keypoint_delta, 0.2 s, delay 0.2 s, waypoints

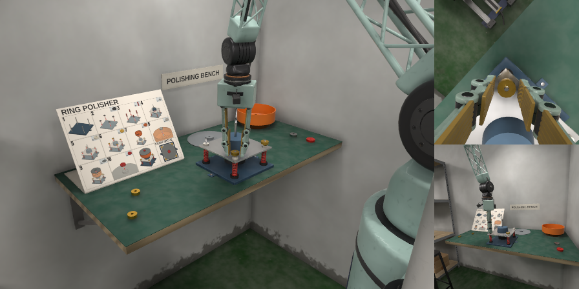R 68 500 1132, 0 100 0, -98 0 22, 39. Base. Camera 625, 0 39 92, 100 -1 0

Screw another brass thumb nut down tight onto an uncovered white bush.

R500499500502500516499500483 B500500500
